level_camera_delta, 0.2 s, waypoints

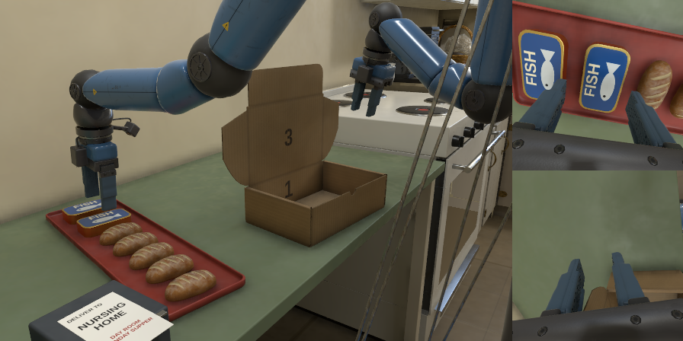R 274 192 1143, -13 97 21, 69 24 -68, 36. L -330 321 863, -6 100 3, 66 6 -75, 75. Base. Camera 1172, -1 30 95, 100 2 0

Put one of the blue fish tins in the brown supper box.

R501500499501500500500 L502500499500500500500 B500500500
